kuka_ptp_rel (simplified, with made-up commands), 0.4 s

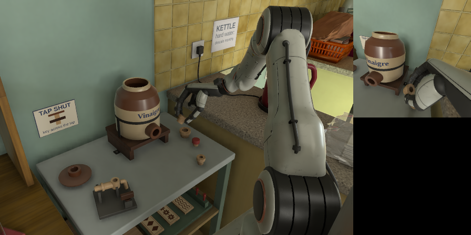R joints 41 45 86 51 63 -99, 679 -254 121, 10 48 -87, 99 4 13, 30, tips 21 39 176, 33 90 178, 9 90 177, -14 61 79, -31 59 72. Torso joints 513. Base. Camera -72 364 699, 68 -52 -52, -59 -80 4

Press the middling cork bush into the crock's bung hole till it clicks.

PTP_REL {A1 1.78, A2 -3.28, A3 9.40, A4 8.03, A5 -1.85, A6 14.81}
GRIP(15.0)
